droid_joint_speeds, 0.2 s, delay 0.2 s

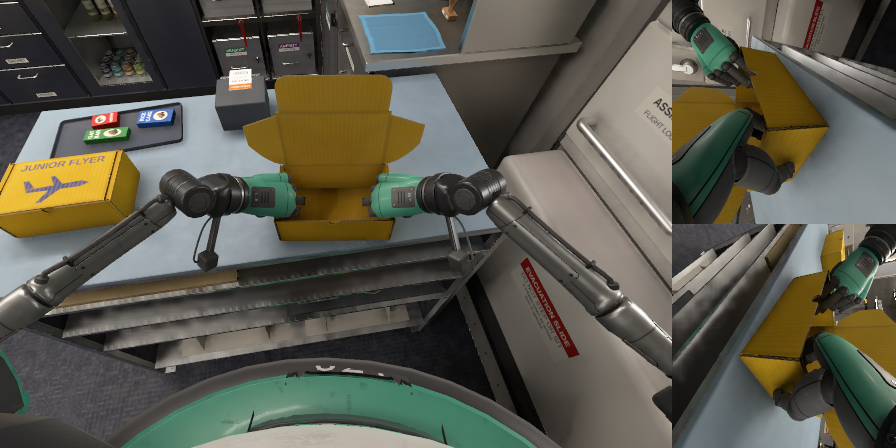R joints 18 35 -40 104 53 -49 -72, 461 -69 33, 58 1 -82, -8 100 -4, 8, tips 12 33 123, 23 57 124, 5 56 123, -10 44 55, -22 42 51. L joints 10 45 -33 110 54 -42 -68, 451 138 33, 59 5 -80, -5 100 3, 4, tips 13 -37 123, 23 -56 123, 5 -55 123, -10 -43 54, -22 -42 51. Torso joints 363. Base. Head 4 56. Camera 77 5 557, 54 4 -84, 7 -100 0

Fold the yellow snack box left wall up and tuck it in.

[0.06, 0.17, 0.41, 0.30, 0.22, -0.59, 0.93, 0.63, 0.003, -0.019, 0.005, 0.001, 0.051, 0.003, 0.005, 0.046, 0.008, -0.002, 0.002, 0.014, 0.005, -0.005, 0.011, 0.02, -0.02, -0.01, -0.04, 0.02, 0.00, -0.02, 1.00, 0.000, 0.000, 0.000, 0.000, 0.000, 0.000, 0.000, 0.000, 0.000, 0.000, 0.000, 0.000, 0.000, 0.000, 0.000, 0.001, 0.000, 0.000, 0.00, 0.00, 0.00]
